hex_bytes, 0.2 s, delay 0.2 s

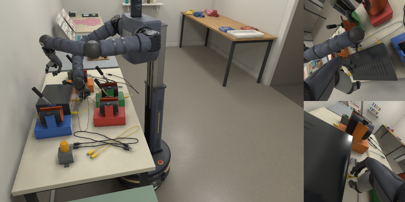R -475 872 1422, -11 99 1, 9 0 100, 17, tips 15 31 125, 24 62 126, 6 64 125, -10 40 66, -21 39 60. L -611 613 1311, -58 82 0, -67 -47 -57, 28, tips 15 -25 124, 24 -69 126, 6 -68 125, -10 -40 66, -22 -39 60. Base. Camera 1711, 2 52 85, 100 -4 0

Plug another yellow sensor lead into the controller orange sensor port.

813801808800800800FD18008358008007CF8018007D8802800800800800800800800800800800800800B58800800800800800800800800800800800800800800800800800800
